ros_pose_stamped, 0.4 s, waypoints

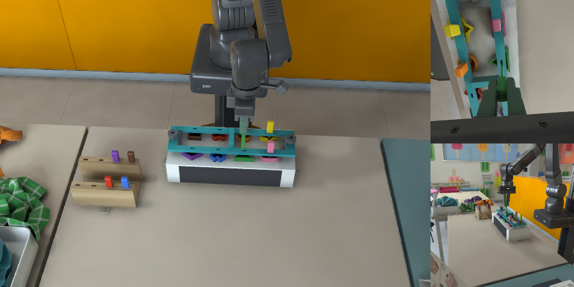R 495 70 201, 0 0 -100, 100 4 0, 11. Base. Camera 1396 104 1125, -67 -8 -74, -11 99 0
pose: {position: {x: 0.4948, y: 0.0702, z: 0.2009}, orientation: {x: 0.691, y: 0.722, z: 0.002, w: 0.001}}
gripper: {position: 0.0110}
base: {forward: 0.0000, left: 0.0000, turn_left: 0.000}

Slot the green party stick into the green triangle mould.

pose: {position: {x: 0.4944, y: 0.0741, z: 0.1909}, orientation: {x: 0.688, y: 0.726, z: 0.000, w: -0.002}}
gripper: {position: 0.0080}
base: {forward: -0.0004, left: 0.0004, turn_left: 0.000}
